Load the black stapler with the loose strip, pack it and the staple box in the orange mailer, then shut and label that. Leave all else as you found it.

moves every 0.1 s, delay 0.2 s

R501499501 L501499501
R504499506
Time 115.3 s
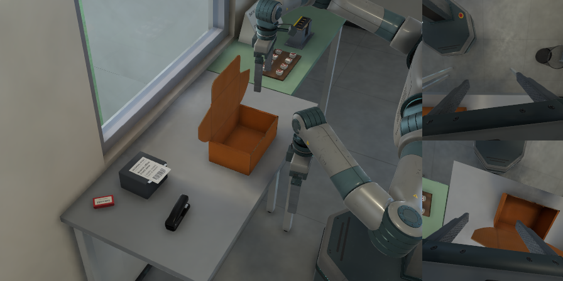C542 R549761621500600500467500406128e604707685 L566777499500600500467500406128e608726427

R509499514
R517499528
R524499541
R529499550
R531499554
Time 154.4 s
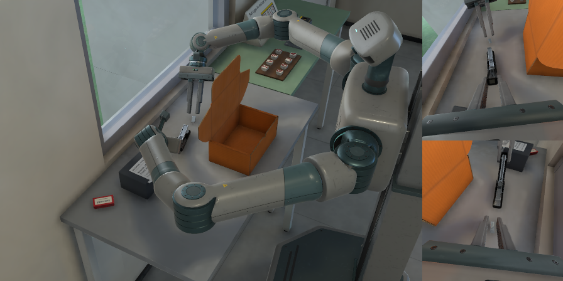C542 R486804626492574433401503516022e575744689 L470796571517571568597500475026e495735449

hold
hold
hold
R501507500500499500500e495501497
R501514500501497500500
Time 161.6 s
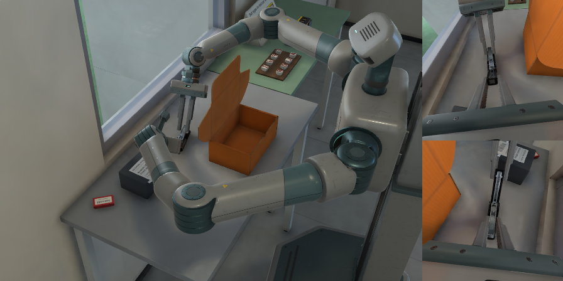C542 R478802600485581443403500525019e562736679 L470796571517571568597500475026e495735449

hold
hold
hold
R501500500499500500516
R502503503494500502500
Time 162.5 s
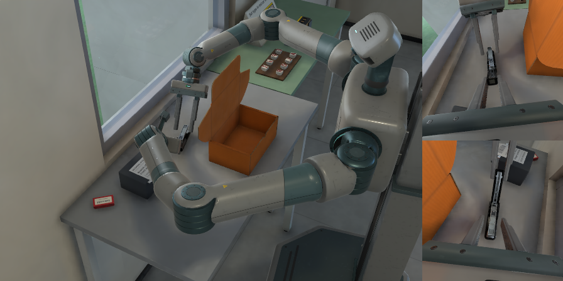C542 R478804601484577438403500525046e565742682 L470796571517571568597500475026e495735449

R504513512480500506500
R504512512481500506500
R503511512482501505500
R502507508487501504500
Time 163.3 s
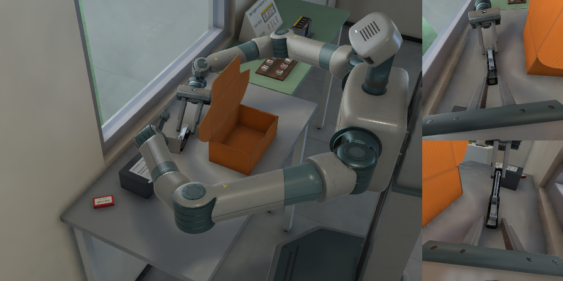C542 R479810607478550416403500525046e575763686 L470796571517571568597500475026e495735449

R501499500500500500460
R501499500500500500460
R501499499500500500460
R501499499500500500490e496497498
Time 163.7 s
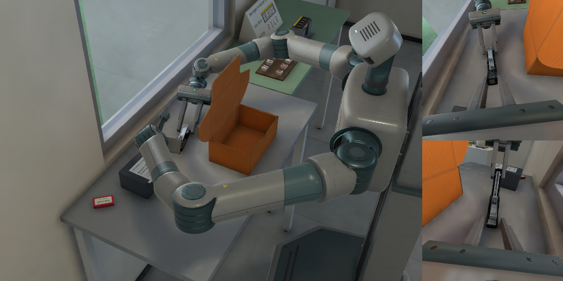C542 R479810607478550416403500525033e576763686 L470796571517571568597500475026e495735449

R501499499500500500490
R501499499500500500490
hold
hold
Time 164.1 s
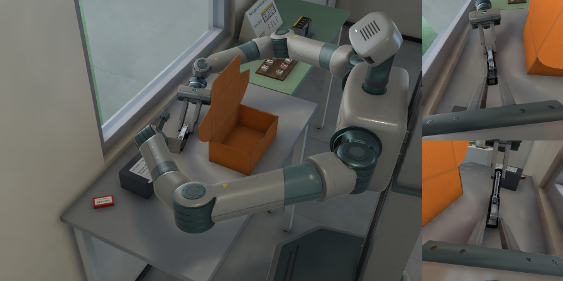C542 R479810607478550416403499525033e575762686 L470796571517571568597501475026e495735449

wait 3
L502495504497500501500
L504490509493500502500
L505484515490500503500
L507481520488500504500
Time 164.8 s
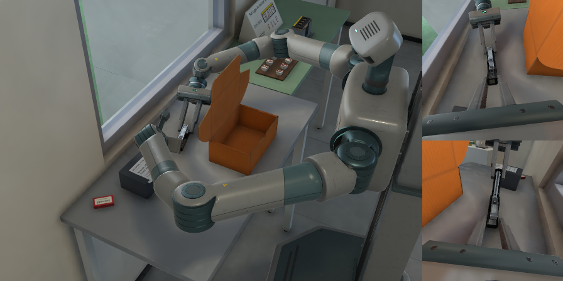C542 R479810607478550416403500525033e576762686 L471795572516574565597500475026e495733451

L508483523487500504500
L508484526486500504500
L508487527486500504500
L509490528486500504500e498470554
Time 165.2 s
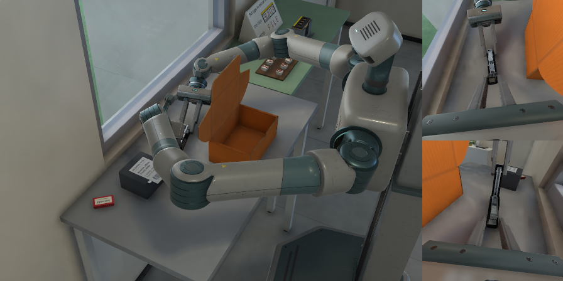C542 R479810607478550416403499525033e576762686 L472790578514583555597500475026e492722462

L509494529487500504500e500473556
L509497529487500504500
L509501529487501504500
L509504528487501504500
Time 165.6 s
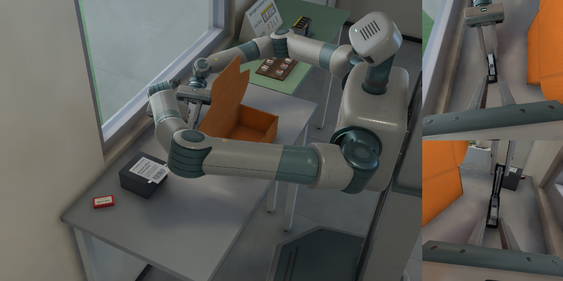C542 R479810607478550416403500525033e575762686 L474789587510591541597500476026e492712479

L509507527487500504500
L509510526486500505500
L508514525486500504500
L508517523486500504500
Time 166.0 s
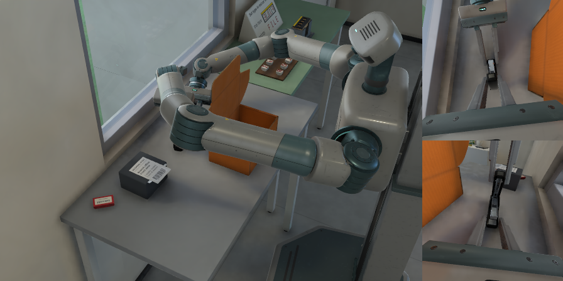C542 R479810607478550416403499525033e576762686 L477791596506596526597500476026e494708497

L507521521487500504500
L506522518487500504500
R500499498 L505522514489501504500
L504519510491500503500e512512539
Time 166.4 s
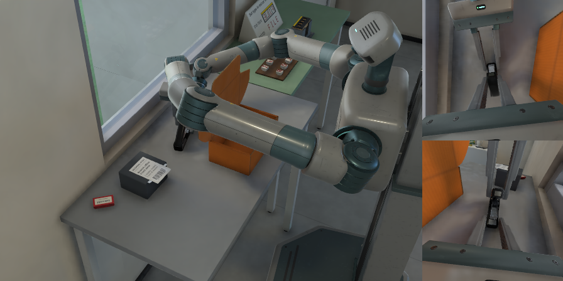C542 R480810608478550416403499525033e576762686 L479798603502600508597500475026e497709515

L503517507493500502500e511510533
L503514505494500502500e509511527
L502510503e506509520
Le503506510
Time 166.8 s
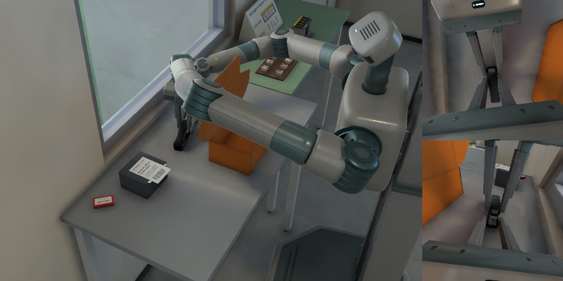C542 R479810608478550416403499525033e575762686 L479804605499600498597500476026e501712526

hold
hold
hold
R501499499
hold
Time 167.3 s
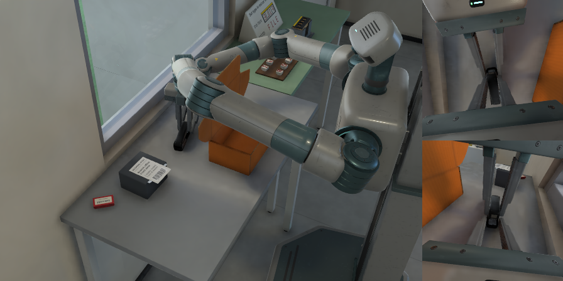C542 R480810608478550416403500525033e575762686 L479804606499600497597501475026e502712529

hold
hold
R500499499500500500515 L502500500501500500490
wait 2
R501499499
R502496502
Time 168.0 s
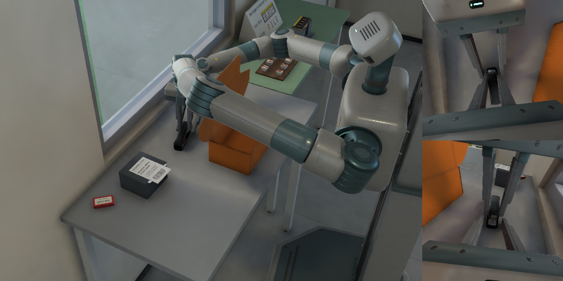C542 R479810608478550416403500525048e575762686 L479804606498600497597501475026e502712529

R504489509
R506479517501500500500
R509471525503500499500
R514463530507501497497 L501497499
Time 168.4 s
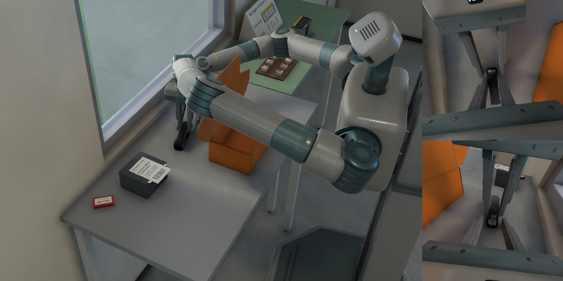C542 R480808610478550416403500525048e577760687 L479804606498600497597501475026e502712529

R523456530512502495500 L500487499
R531450526516504493493 L498476494500501500500
R539447521519504492500 L492467482500502500500
R543446517521505492493 L488461468500503500500
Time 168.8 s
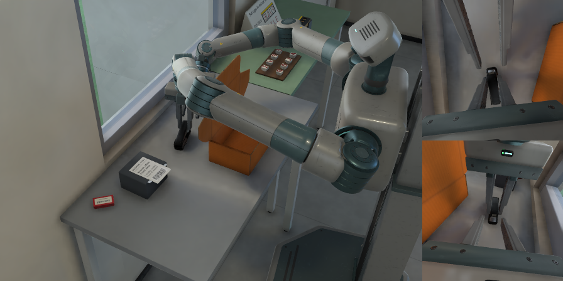C542 R486796620479559422404501527038e583749693 L479802606499600498597501475026e502711528

R545445515522505491500e523440511 L484460455500505500500e491476459
R546446514523505491492e521442507 L484461445500507499500e490475450
R547446515523505490500e517444502 L486462439500509499500e491475445
R547445515523505490495 L490464436500510499500e493476441
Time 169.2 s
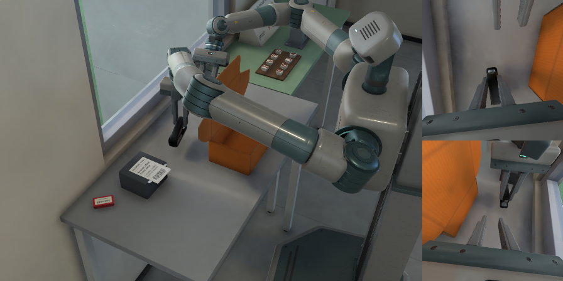C542 R499779625481577439406502533024e591730698 L475790594498600498596501471026e500703516

R547444515524505490500 L495466435500512500500
R547443515524505490500 L500468434499514500500
R548443514525505489500 L506469433499516500500
R548444513525505489500 L513471433499518499500
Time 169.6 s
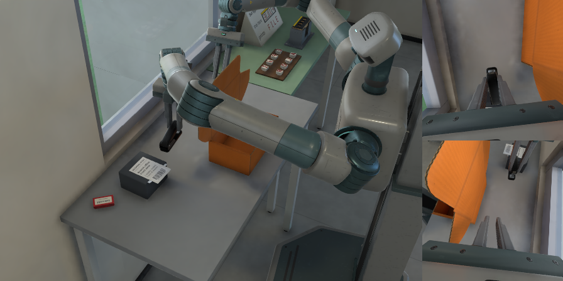C542 R513762630486591461408502539019e596714697 L472779575498600499591501459026e498695495

R549447510525505489500e499450484 L521474434499519499500e507486434
R547454508523505490500e499454483 L529477437499521499500e510487436
R540468505520504491500 L540480442499523499500e512488440
R530482503515503493500 L549482450500525499500e513491446
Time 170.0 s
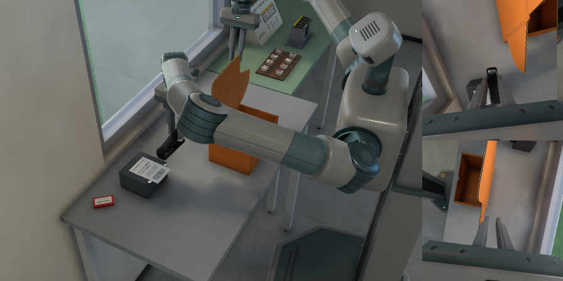C542 R528746634494599487411500545019e598699693 L478771554498600498581501441026e500689474

R518493501 L558486460500527499500e513492456
L564491473499529499500e511493469
R504499500 L569495487499531499500e507493487
L571499502499532499500e502493505
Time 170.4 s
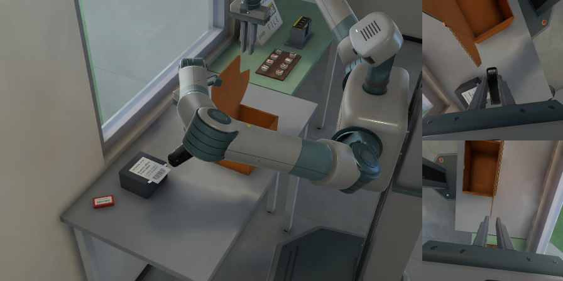C542 R535741635499600500412499547019e598693691 L497767540498600499558501419026e505686458

L568501515499533499500e498494523
L563504527500534499500e494495538
L556506536500535499500e492498550
L548507543500535499500e491500557
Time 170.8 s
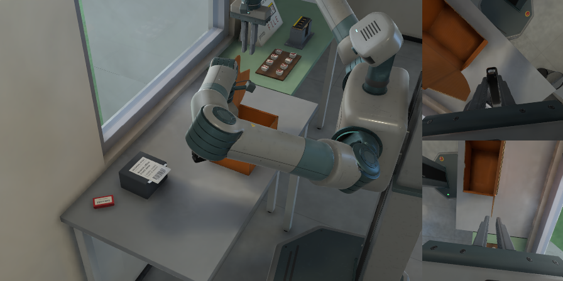C542 R536741635500600500412500547019e598693690 L515767543498600499530500405026e505684461

L541508547500535499500e491505561
L534509549500535499500e492509562
L526511550500535499500e493513560
L520513547500533499500e493517555
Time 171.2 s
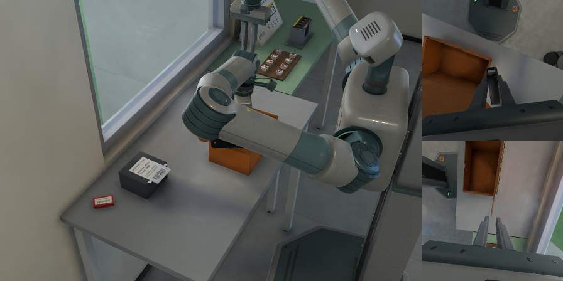C542 R536741636500600500412500547019e597693690 L528770558498600499492499400026e503684480

L513515540501530499500e494520546
L508515529501524499500e495519533
L504510517501516500500
hold
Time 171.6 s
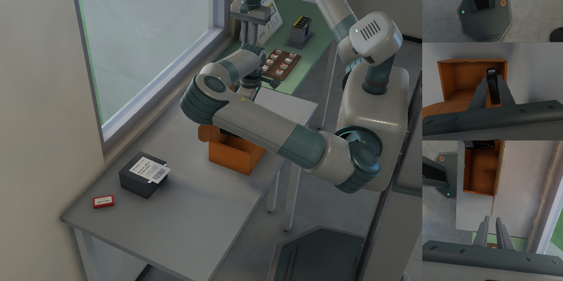C542 R536741636500600500412500547019e597693690 L533774572500600499460499409026e501689496

hold
hold
hold
hold
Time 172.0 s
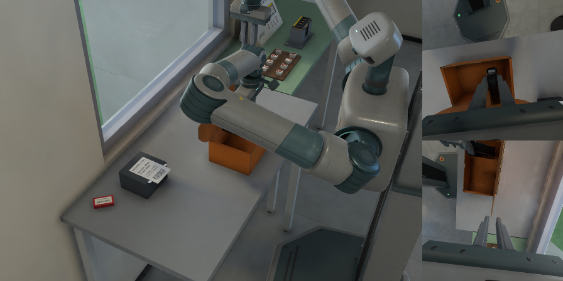C542 R536741636500600500412500547019e597693690 L533776574500600500453500412026e500690498

hold
R501499498
R501499497 L500499498
hold
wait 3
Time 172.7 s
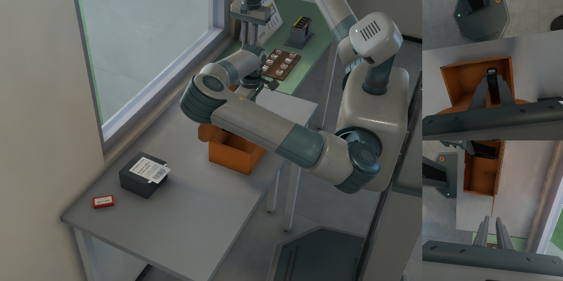C542 R536741635500600500412500547019e597693690 L533776574500600500453500412026e500690498

L502510498500500500505
L503524497
L503543497
L502555498501500500500
L501555498
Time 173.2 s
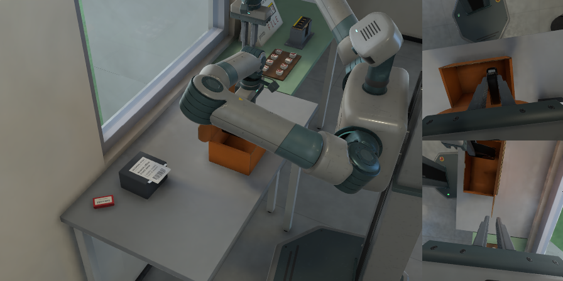C542 R536741635500600500412500547019e597693690 L534780573500600500453499412026e499694499

L501549498
L501536498
L502526499
L501515499
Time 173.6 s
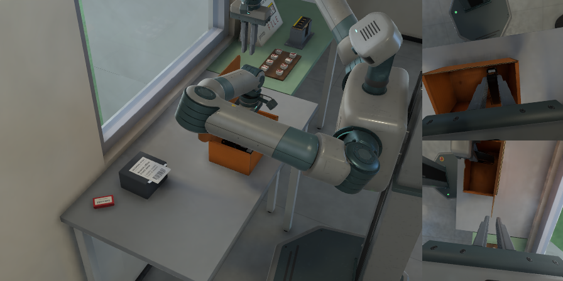C542 R536741635500600500412500547019e597693690 L534798573500600500453500412026e496704502

L501507499500500500511
Le500500501
hold
hold
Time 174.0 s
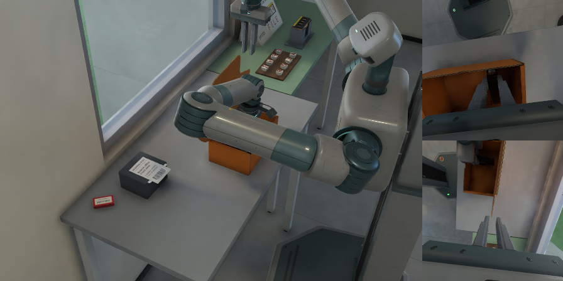C542 R536741635500600500412500547019e597693690 L534802573500600500453500412037e495707503

hold
hold
L500487499
L500474499
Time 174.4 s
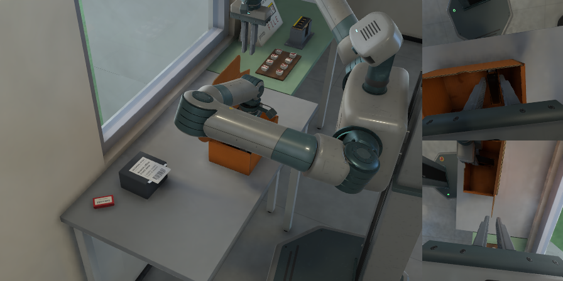C542 R536741635500600500412500547019e597693690 L534802573500600500453500412037e495706503

L500458499
L500449498
L496452493500499501500
L489462486500498501500
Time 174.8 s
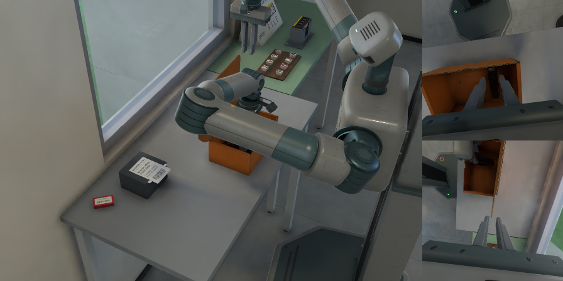C542 R536741635500600500412500547019e597693690 L534790573500600500453500412037e497700501

L476475473500495502500e501485462
L465484461501493503500
L455490452501491504500
L450494448501491505504
